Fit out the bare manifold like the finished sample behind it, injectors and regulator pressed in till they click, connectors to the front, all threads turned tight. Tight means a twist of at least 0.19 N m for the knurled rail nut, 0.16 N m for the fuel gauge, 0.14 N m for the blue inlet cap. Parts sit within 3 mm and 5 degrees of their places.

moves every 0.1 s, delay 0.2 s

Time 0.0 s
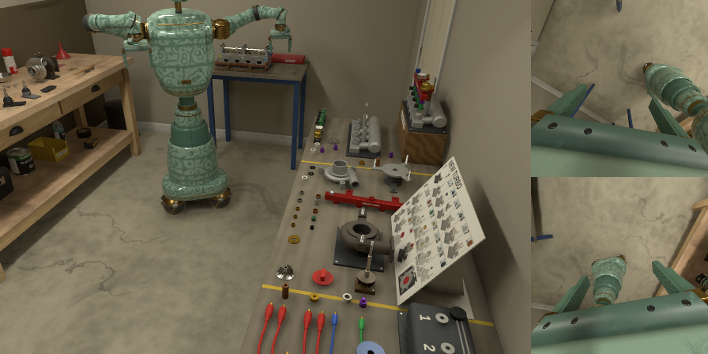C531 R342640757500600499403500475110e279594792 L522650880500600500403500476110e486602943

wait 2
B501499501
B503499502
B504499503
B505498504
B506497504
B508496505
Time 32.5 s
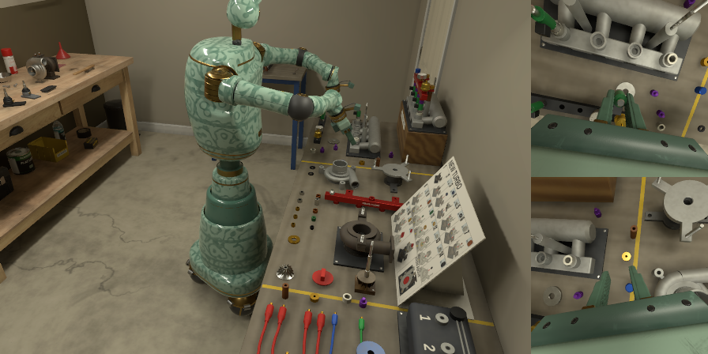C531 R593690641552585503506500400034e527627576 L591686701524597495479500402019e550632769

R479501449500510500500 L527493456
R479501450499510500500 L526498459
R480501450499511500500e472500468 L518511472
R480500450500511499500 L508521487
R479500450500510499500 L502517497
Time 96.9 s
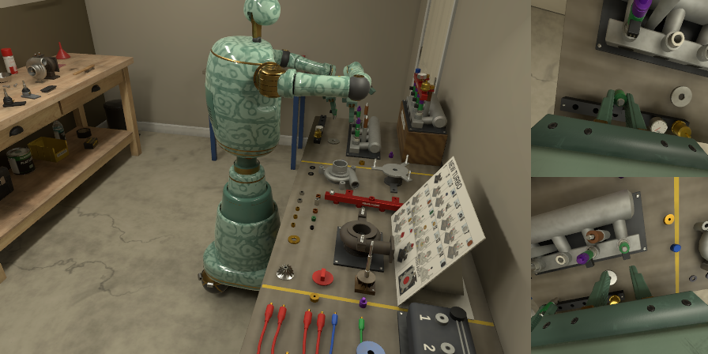C531 R596679680505600499478500403035e584619608 L594694740524597494478500403019e528638793

R488515486500500503500 L532488466
R495512495 L532488467
R498504499 L530489468
L524494474
L516500483
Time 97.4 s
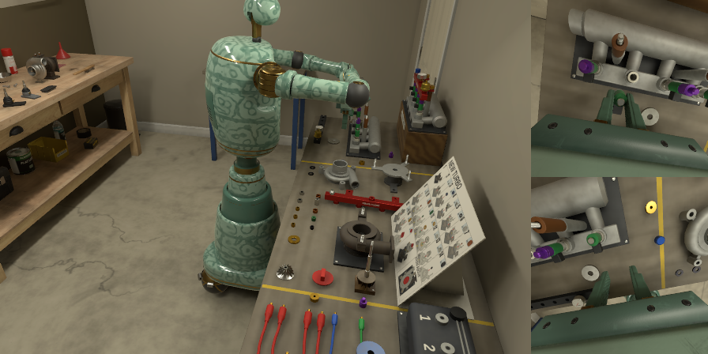C531 R590683672500600500478500402035e582622601 L611688721524597494478500403019e543635773

L508501492
hold
hold
hold
L500507501
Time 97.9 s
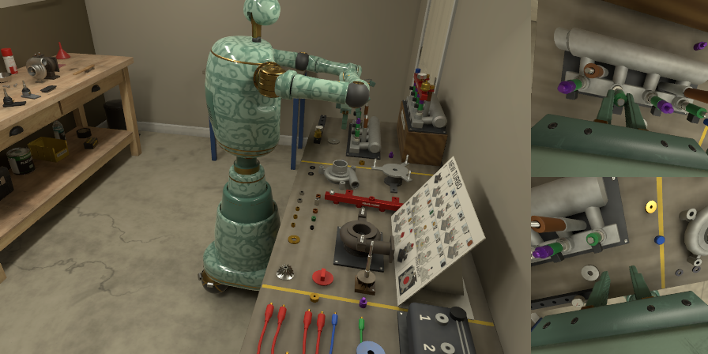C531 R589683672500600500478500402035e582622601 L615688717525597494478500403019e546635767

L500515501
L500517500
L500516501
L500516500
L502516500
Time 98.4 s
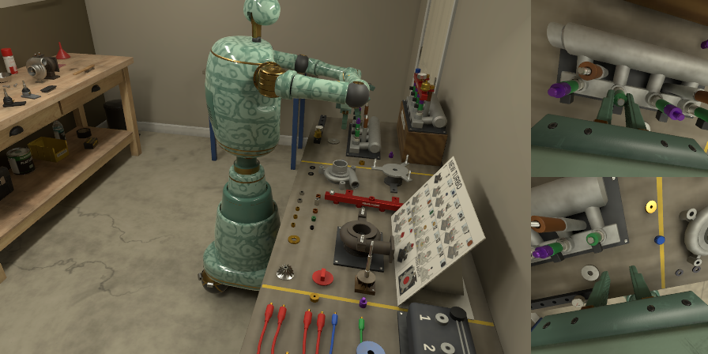C531 R589683672500600500478500402035e582622601 L616695717525597494478500403019e545639766

L502517500
L502516500
L501512500
L501506500
L500502500
